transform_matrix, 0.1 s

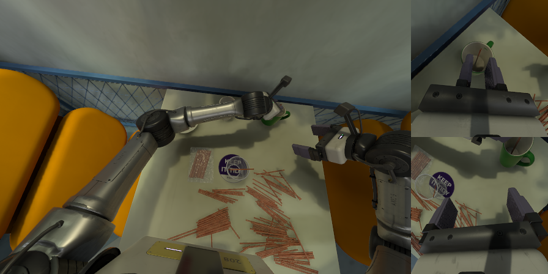R 412 -294 209, 40 46 -79, 75 -66 -1, 94. L 575 -229 142, 46 -69 -57, -83 -55 0, 25. Camera 215 8 622, 36 5 -93, 14 -99 0
right matrix: 0.534 0.747 0.396 0.412 0.587 -0.665 0.463 -0.294 0.609 -0.015 -0.793 0.209; gripper: 0.094
left matrix: 0.310 -0.834 0.457 0.575 -0.474 -0.552 -0.686 -0.229 0.824 -0.003 -0.566 0.142; gripper: 0.025

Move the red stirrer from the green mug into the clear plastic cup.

left matrix: 0.310 -0.834 0.456 0.576 -0.473 -0.552 -0.687 -0.231 0.825 -0.003 -0.566 0.141
